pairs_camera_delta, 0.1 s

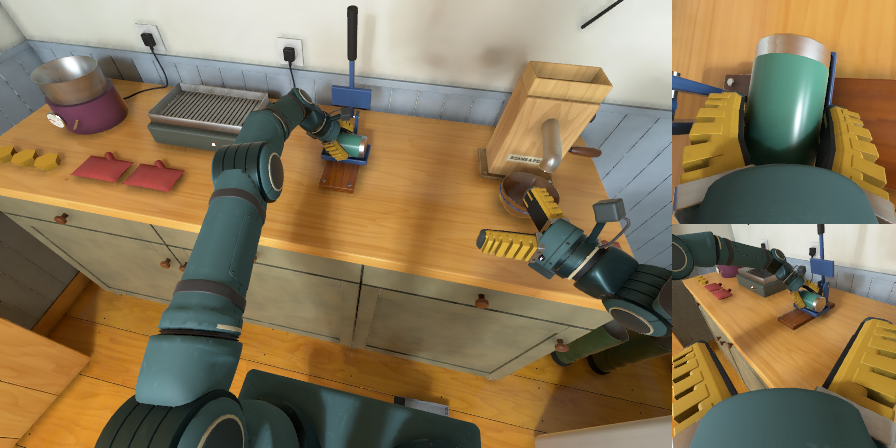R 265 -17 492, -63 -57 53, 77 -54 34, 87. L 28 -237 910, 65 27 71, -19 96 -19, 58. Camera 640, 0 -61 -79

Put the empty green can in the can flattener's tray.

R: position x=+0 y=+0 z=+0 | L: position x=-1 y=+1 z=+2 rotation rx=+0.1 ry=-0.1 rz=+0.0 grip=+13
